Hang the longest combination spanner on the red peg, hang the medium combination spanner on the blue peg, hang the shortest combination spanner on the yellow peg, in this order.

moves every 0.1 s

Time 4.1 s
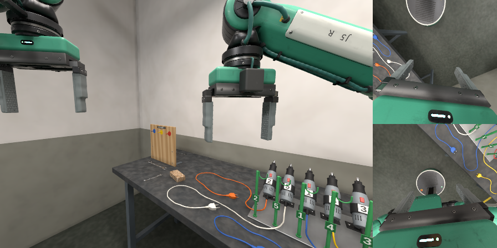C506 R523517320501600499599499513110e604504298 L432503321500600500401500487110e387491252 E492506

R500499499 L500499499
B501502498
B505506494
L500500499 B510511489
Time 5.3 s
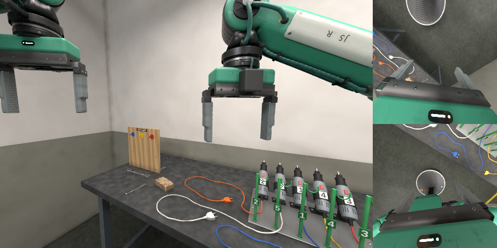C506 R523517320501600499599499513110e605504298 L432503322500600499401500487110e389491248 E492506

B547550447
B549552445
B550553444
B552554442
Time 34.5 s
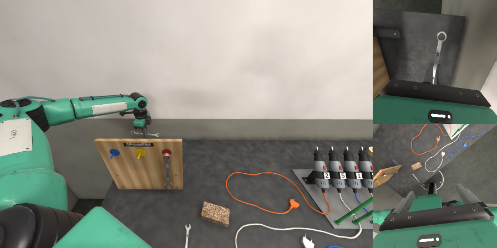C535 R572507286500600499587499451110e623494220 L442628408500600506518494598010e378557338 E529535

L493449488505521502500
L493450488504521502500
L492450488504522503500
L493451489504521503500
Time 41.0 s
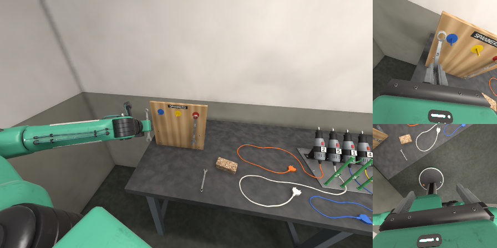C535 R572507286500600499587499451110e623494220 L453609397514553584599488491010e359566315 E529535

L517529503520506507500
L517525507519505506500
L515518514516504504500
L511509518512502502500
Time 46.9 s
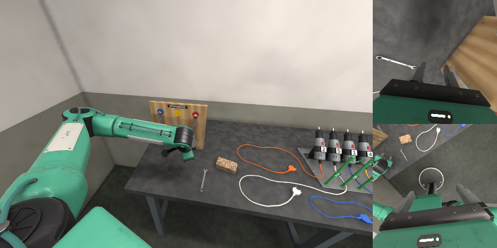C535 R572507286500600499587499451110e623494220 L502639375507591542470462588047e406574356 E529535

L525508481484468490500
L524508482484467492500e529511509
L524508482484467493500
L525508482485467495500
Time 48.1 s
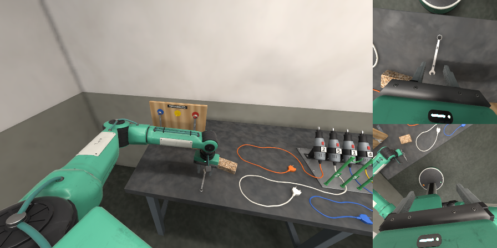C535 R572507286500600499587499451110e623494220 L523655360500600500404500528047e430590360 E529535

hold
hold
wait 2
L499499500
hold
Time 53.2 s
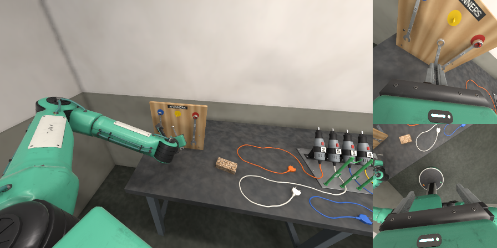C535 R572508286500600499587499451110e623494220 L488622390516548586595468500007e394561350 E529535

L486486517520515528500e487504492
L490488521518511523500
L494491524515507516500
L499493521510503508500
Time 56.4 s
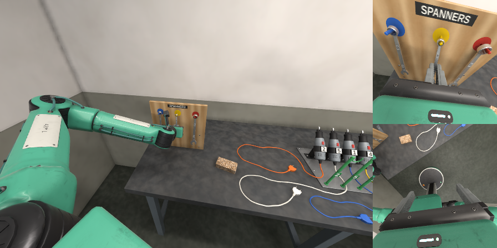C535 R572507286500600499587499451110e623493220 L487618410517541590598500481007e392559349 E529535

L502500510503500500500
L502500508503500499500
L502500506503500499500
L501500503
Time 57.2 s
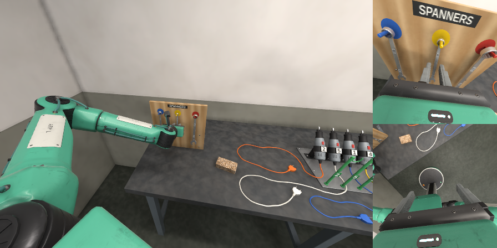C535 R572507286500600499587499451110e623493220 L488619414517537591598500481033e394560350 E529535

hold
hold
L500499497
L499499491e499497500
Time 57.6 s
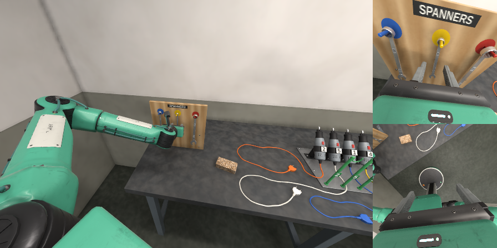C535 R572507286500600499587499451110e623494220 L487619413517537591598500482046e393561350 E529535

L497498482e499497499
L495497469499500500500
L493497459498500501500
L492493455495500501500
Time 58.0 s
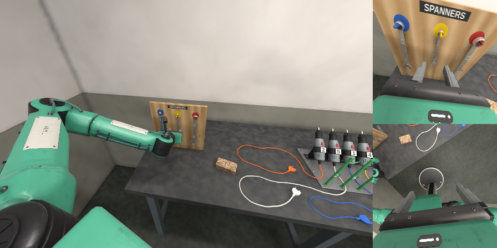C535 R572508286500600499587499451110e623494220 L485619400517539590598500481046e390561348 E529535

L493488456492500501500
L494486460490500502500
L495485465489500502500
L496488474491499502500
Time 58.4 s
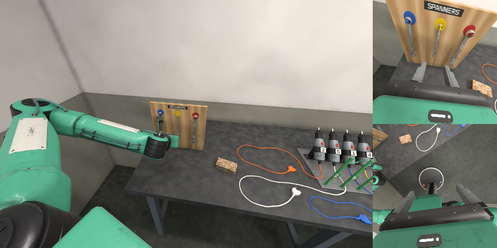C535 R572508286500600499587499451110e623494220 L482614384516552584598500481046e384560344 E529535

L497491483494499501500
L500495491496500501500
L500497496
L500499498500500500500
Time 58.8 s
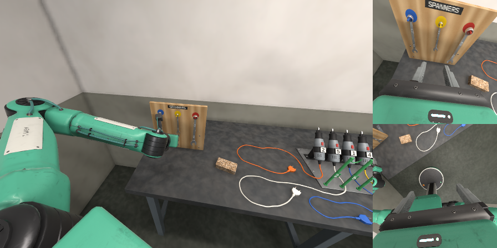C535 R572508286500600499587499451110e623494220 L482612381515556582598500482046e383558343 E529535

hold
L500499499
hold
hold
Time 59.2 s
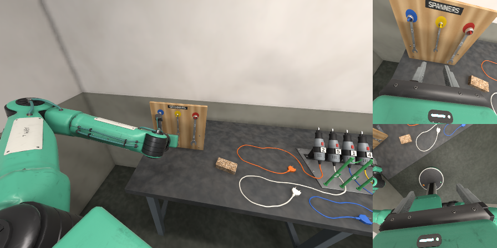C535 R572508286500600499587499451110e623494220 L482613381515555582598500482046e383559343 E529535

hold
hold
hold
hold
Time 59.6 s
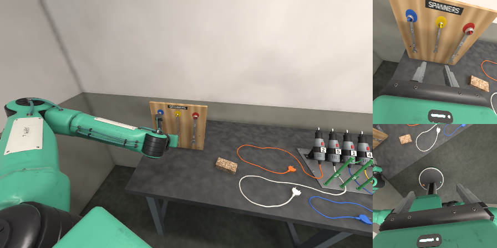C535 R572508286500600499587499451110e623494220 L482612381515555582598500482046e383559343 E529535

hold
hold
hold
hold
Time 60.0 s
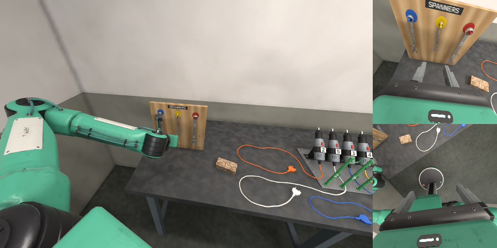C535 R572508286500600499587499451110e623494220 L482612381515555582598500482046e383559343 E529535

hold
hold
hold
hold
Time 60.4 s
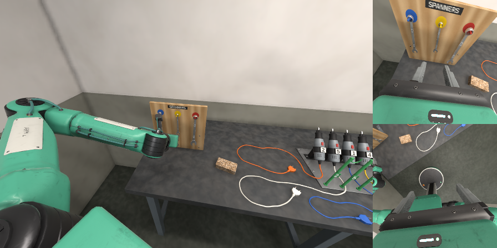C535 R572508286500600499587499451110e623494220 L482612381515555582598500482046e383559343 E529535

hold
hold
hold
hold
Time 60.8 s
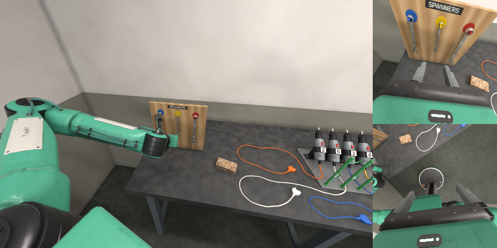C535 R572508286500600499587499451110e623494220 L482612381515555582598500482046e383559343 E529535

hold
hold
hold
hold
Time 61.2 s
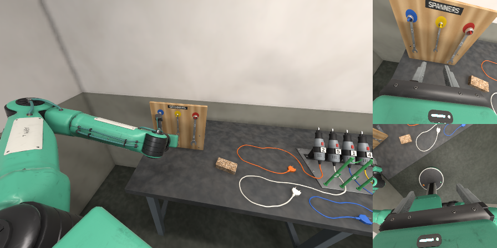C535 R572508286500600499587499451110e623494220 L482612381515555582598500482046e383559343 E529535

done
